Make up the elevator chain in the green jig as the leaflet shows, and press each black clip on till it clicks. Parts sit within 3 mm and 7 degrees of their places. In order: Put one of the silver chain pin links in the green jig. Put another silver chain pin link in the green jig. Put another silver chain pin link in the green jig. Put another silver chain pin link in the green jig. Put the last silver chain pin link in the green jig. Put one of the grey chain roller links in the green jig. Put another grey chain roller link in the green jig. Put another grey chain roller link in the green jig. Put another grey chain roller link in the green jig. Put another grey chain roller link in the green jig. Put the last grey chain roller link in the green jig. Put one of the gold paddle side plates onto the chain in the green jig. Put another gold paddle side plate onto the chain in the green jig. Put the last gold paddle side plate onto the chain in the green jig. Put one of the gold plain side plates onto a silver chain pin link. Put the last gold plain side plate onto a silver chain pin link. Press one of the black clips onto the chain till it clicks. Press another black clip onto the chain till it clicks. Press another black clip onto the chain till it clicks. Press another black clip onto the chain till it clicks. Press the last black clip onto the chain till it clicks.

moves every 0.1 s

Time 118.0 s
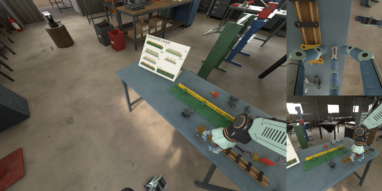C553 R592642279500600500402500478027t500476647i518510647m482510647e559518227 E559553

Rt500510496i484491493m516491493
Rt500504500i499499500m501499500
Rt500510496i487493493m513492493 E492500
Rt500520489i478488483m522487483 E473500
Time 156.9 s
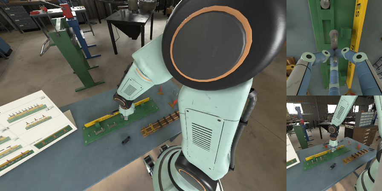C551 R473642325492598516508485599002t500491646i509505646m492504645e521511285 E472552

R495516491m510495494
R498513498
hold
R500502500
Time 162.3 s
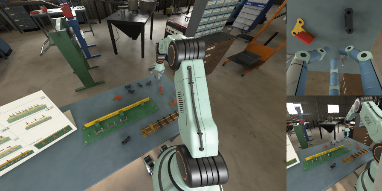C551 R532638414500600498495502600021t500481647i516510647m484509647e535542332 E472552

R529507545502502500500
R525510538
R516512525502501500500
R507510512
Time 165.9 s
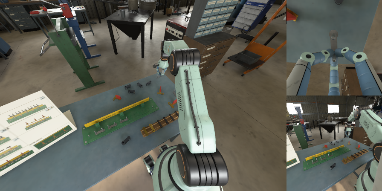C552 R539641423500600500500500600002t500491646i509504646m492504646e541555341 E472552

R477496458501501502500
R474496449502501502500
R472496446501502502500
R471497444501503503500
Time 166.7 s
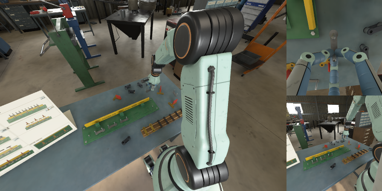C551 R515638378492599507506493600002t500491646i509504646m492504646e532521310 E472552

R471501446500502503500
R470501445500502503500
R471502446501502504500
R472503446501502504500
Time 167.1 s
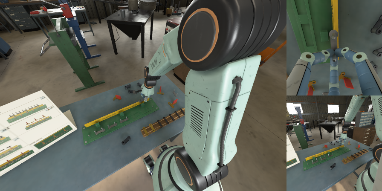C551 R502639353487599510510491599002t500491646i509504646m492504646e530513295 E472552

R471504445501502503500
R473507449500501502500
R479512462500501502500
R486515476
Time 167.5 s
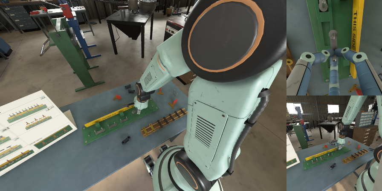C551 R491643334485598512512490599002t500491646i509504646m493504646e529510286 E472552

R493515488
R498513496499500501500
R500508500
hold
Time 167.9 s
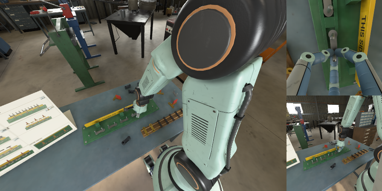C551 R490648332484598511512491599002t500491646i509504646m493504646e526511289 E472552

hold
hold
R500503500500502500500
R500506499500504501500
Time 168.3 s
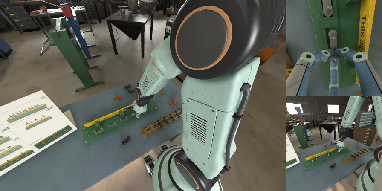C551 R490649332484598512514491599002t500491646i509504646m493504646e525512290 E472552

R499506499
R500504500500499500500
R500502500500493499500
R500500500501487498500
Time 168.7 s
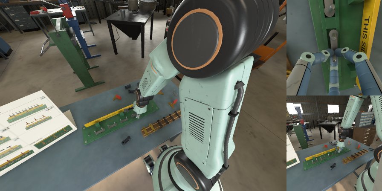C551 R490650332484598511508490599002t500491646i509504646m493504645e525512291 E472552

R500501500501486499500i489494494m509495495
R500501500500488500500
R499501500499492501500
R498502499498496501500
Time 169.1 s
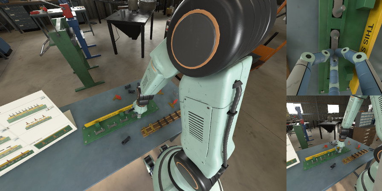C551 R490650332482598509493490599002t500491646i509504646m493504645e525513292 E472552

R499501499495498498500
R501500500491498495500
R500501501489498492500
R498501502488498491500
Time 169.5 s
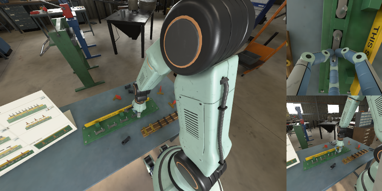C551 R490651332491599494490505599002t500491646i508505646m492504646e523515295 E472552

R498501503489498492500
R498502502491497493500t500506497i492495495m507497496
R499501501495498496500t500502499i497498499m503499499
Rt500499500i501501500m499501500
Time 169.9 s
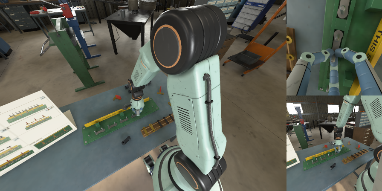C551 R490651332499599483488517598003t500490646i508505646m491504646e519518300 E472552

Rt500497500i503502500m497502500
Rt500497500i503502500
hold
Rt500498500m498501500
Ri502501500m498501500
Rt500498500
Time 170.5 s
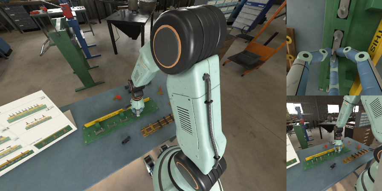C551 R490651332499599483488516598013t500486646i513507646m488507646e519519301 E472552

Ri501501501m499501501
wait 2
R500491500
R500481500t500497501i503501500m497502500
R500473500500499500500
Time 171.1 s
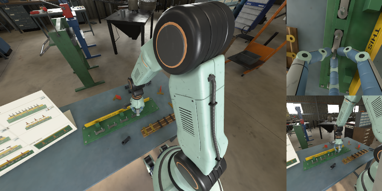C551 R490647332499599484488516598015t500484646i513508647m486508647e520517298 E472552

R502469501
R509474506500496501500t500499500
R517483512501493501500
R530490522502488501500
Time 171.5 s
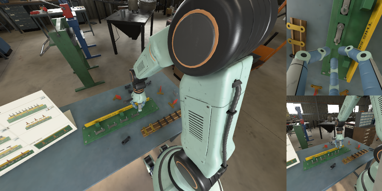C551 R494636335499599484482515597021t500482647i516509647m484509647e526512292 E472552

R541495529502484502500
R547499533503480502500
R549503535504478502500
R548504534504477502500
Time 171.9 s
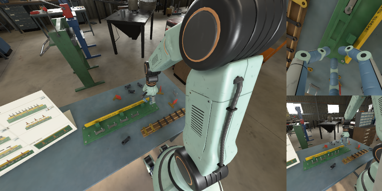C551 R513635349499599488454510588021t500482647i516509647m484509647e531513296 E472552

R549504534504476502500
R549504534504475501500
R550504535504474500500
R549503535504475500500
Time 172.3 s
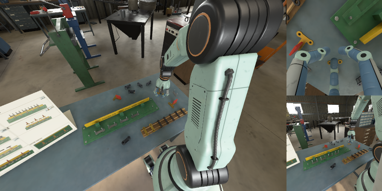C551 R534637364499600492425504566021t500482647i516509647m484509647e537516303 E472552

R549504535504476500500
R549505534504477500500
R549505534504479500500
R543508531503483500500
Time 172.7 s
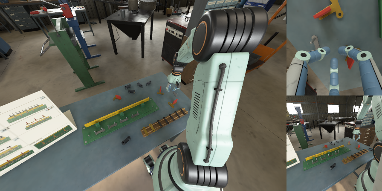C551 R556638379499600497407500536021t500482647i516509647m484509647e545522313 E472552

R535512526503486499500
R522512516502491499500
R510510507501495499500
R503506503
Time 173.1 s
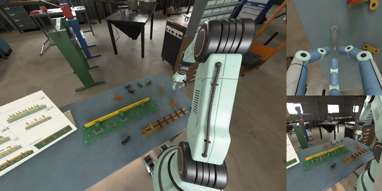C551 R566643386500600499402500522021t500482647i516509647m484509647e550527320 E472552

hold
hold
hold
R499506498501501500500
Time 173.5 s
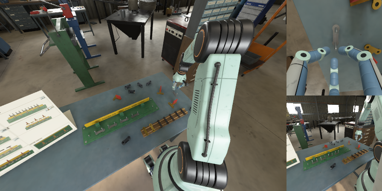C551 R566644387500600500402500522021t500482647i516509647m484509647e550528320 E472552

R498512496501502500500
R498517497500502500500
R499520499
R500517500
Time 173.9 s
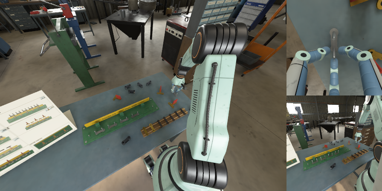C551 R566651386500600500403500524021t500482647i516509647m484509647e550530322 E472552

R500511500
R500505500
hold
hold
Rt500505500i495497500m505497500
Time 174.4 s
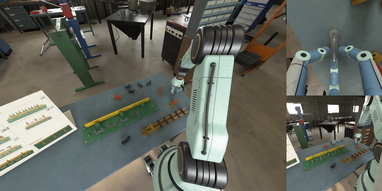C551 R566653386500600500403500524020t500482647i516509647m484509647e550531324 E472552

hold
Rt500505500i495497500m505497500
Rt500502499i498499499m502499499
Rt500505498i494497497m506497497
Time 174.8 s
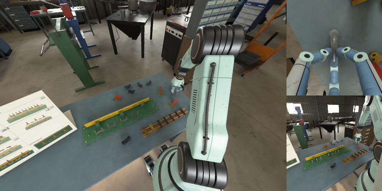C551 R566653386500600500403500524009t500488646i511506646m489506646e550531324 E472552

Rt500503500i498499500m502499500
Rt500502499i496498498m504498498
Rt500505498i492495496m508496496
Rt500508496i488493493m511493493
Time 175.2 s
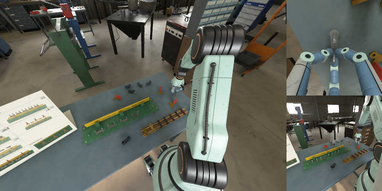C551 R566653386500600500403500524003t500490646i508505646m492505645e550531324 E472552

Rt500508496i489494494m510494494
R500497500i490495494
R500492500
R500484500
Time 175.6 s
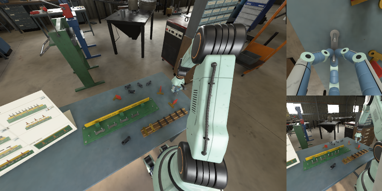C551 R566651386500600500403500524002t500490646i508504645m492504645e550530323 E472552

R500477500i491494494
R500475500
R500480499
R500487500
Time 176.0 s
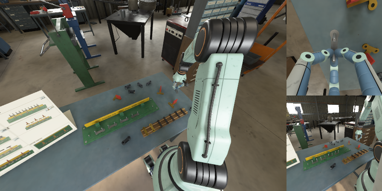C551 R566641386500600500403500524002t500490646i508504645m492504645e549526318 E472552

hold
hold
hold
R490500491500505500500
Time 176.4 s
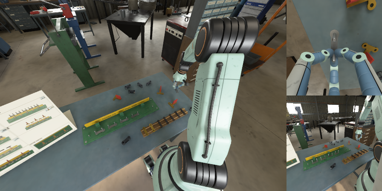C551 R565641385500600500403500525002t500490646i508504645m492504645e549526318 E472552

R478499482501512501500
R466499474502520502500
R458499468502526502500
R456499466502530503500
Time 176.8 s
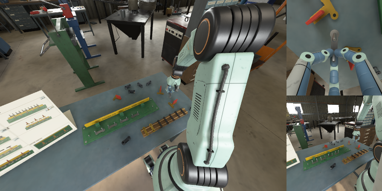C551 R549640373498600504417497555002t500490646i508504645m492504645e543519309 E472552

R455499466502533504500
R455499465502535505500
R454499464502536505500
R455499465501535506500
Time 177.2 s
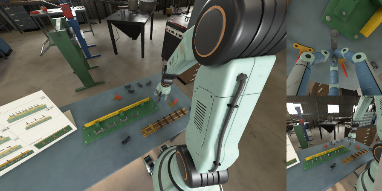C551 R529640358496599509456490589002t500490646i508504645m492504645e537513297 E472552

R456500465500533506500
R456502466500531506500
R459505469500527506500
R470510477500519504500
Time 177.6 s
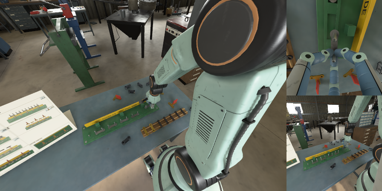C551 R511642344493599513499487599002t500490646i508504645m492504645e533509288 E472552

R482514486500511503500
R492514495500505502500
R497511499
R499506500
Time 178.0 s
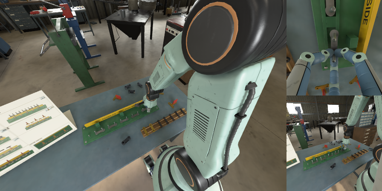C551 R508647342492599514506487599002t500490646i508504645m492504645e530511290 E472552

R500502500
hold
hold
R500504500500501500500
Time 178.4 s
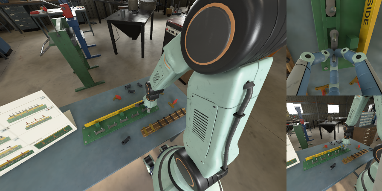C551 R508648342492599514507487599002t500490646i508504645m492504645e530511291 E472552

R501507500500502501500
R501506500
R500503500500498500500
R500501500500492499500
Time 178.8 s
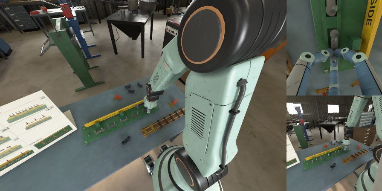C551 R508650342492599514507487599002t500490646i508504645m492504645e529512293 E472552

R500501500501486498500
R500501500501486499500
R499501499500488500500
R499501499499492501500
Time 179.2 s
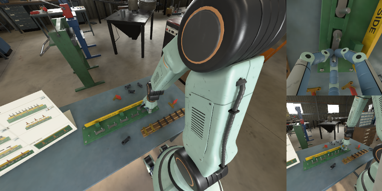C551 R508650341490599512486486598002t500490646i507504645m492504645e529512293 E472552

R499502500498496501500
R500501500495498498500
R500500500491499495500
R499500501489499493500
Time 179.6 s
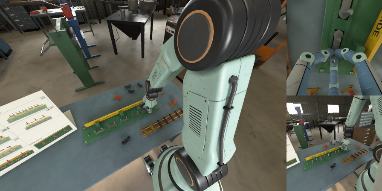C551 R508650341494600503482496598002t500490646i507504645m492504645e529513296 E472552

R498501502489498491500
R498502503489497491500
R498502503491497493500t500506496i494495496m507497496
R499501501495498496500t500502499i498498499m502499499
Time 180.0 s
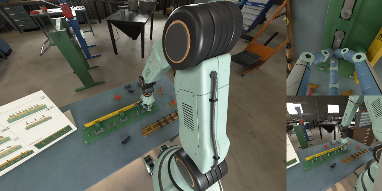C551 R508651342505599489479512597002t500490646i507504645m492504645e525518302 E472552

R500501500498499499500t500499500i501501500m499501500
Rt500497500i503502500m498502500
hold
hold
Rt500499500i502501500m499501500
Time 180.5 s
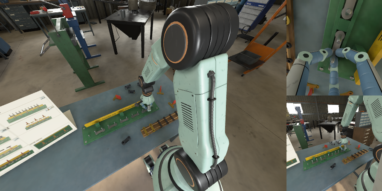C551 R508651342506599487479514597009t500487646i511507645m489506645e524518303 E472552

Rt500498501i502501501m498501501
Ri502501501m498502501
Ri502501501
Rm499501501
R500498500
R499491500
R499483500t500494500i506503501m495503500
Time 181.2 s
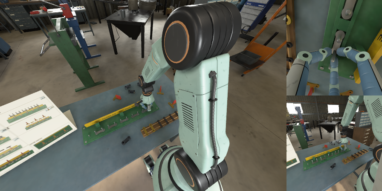C551 R508650342506599487479514597014t500485646i513508646m487508647e525517302 E472552

R500475499t500488500i511506501m490506500
R499471497500499500500
R495476491500497500500
R489484483500496501500
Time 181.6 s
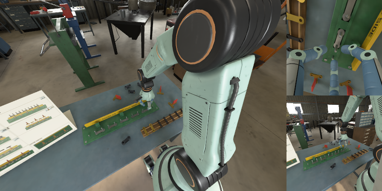C551 R506638340506599488476513596036t500474646i523513647m478513647e528513293 E472552

R481492470501493502500
R475497460502490502500
R472500455502488503500
R470502452502486503500
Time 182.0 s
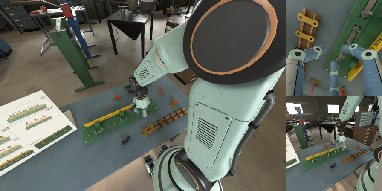C551 R496636324505600492463509592038t500473646i523514647m477513647e529509283 E472552

R470504452502485503500
R470505452502485503500
R469505451503486503500
R470506451502487503500
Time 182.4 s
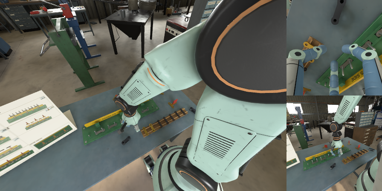C551 R483638303502600498443503582038t500473646i523514647m477513647e528507277 E472552

R474509458501489502500
R479512467501492502500
R487512479500495501500
R494510490500497501500
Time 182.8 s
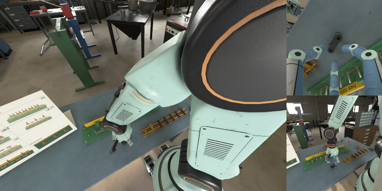C551 R474642288501600500433500574038t500473646i523514647m477513647e522508276 E472552

hold
hold
hold
R498506503
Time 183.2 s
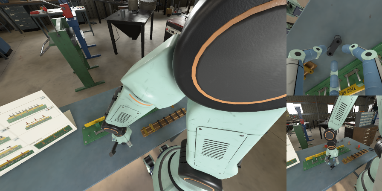C551 R473644288500600501432500573038t500473646i523514647m477513647e521509276 E472552

R497513505
R498518504
R500519501t500505500i495497499m505497499
R501515500
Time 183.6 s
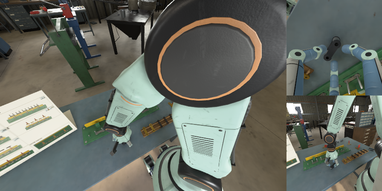C551 R473651289500600500432500573036t500474646i523513647m478513647e514512279 E472552

R500510500t500505500i495497500m505497500
R500505500t500505500i496497500m504498500
Rt500505500i496498500m504498500
R500500500t500505500i495497500m504497500
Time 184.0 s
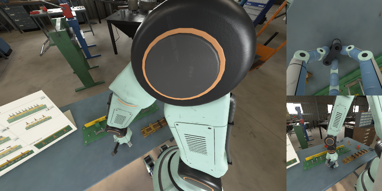C551 R473653289500600500432500573022t500481647i517510647m484510646e511513280 E472552

Rt500505500i495497500m504497500
Rt500499500i495497500m504497500
Ri495497500m504497500
Ri495497500m505497500
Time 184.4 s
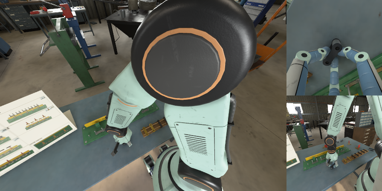C551 R473653289500600500432500573015t500482647i511507647m488507647e511513280 E472552

Ri495497500m505497500
Ri495497500m505497500
Ri495497500m505497500
Rt500504499i496497498m504498498
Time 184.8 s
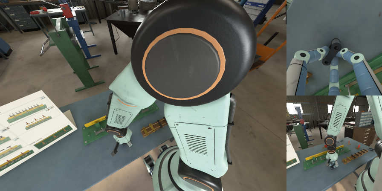C551 R473653289500600500432500573008t500480647i507504648m493504648e511513280 E472552

R500499500t500510496i489493492m511494493
R500495500t500516493i482490486m517490487
R500488500t500516492i480489485m519489486
R500480500t500514493m519490486
